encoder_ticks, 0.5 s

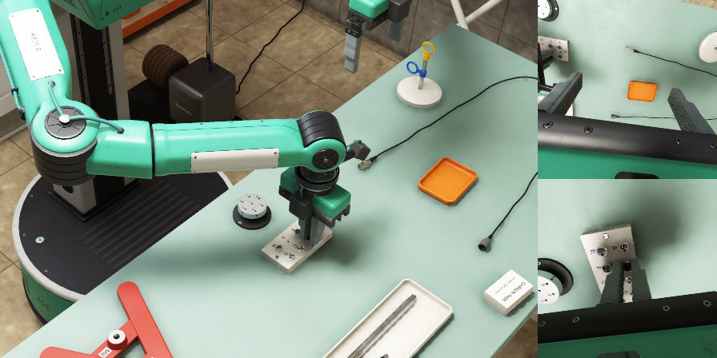R joints 76 28 -84 80 -103 87 -39, 676 -143 35, 1 -1 -100, 100 0 1, 11. L joints 85 20 -63 89 84 -115 66, 610 71 271, 0 0 -100, 0 100 0, 110. Torso joints 589. Camera 1256 -954 1150, -45 54 -71, 74 67 4
2917,2363,1093,2954,879,3042,1610,11,3014,2274,1336,3055,3001,735,2799,110,589

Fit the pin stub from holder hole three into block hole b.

2914,2362,1092,2954,874,3038,1618,0,3014,2274,1336,3055,3001,735,2799,110,589
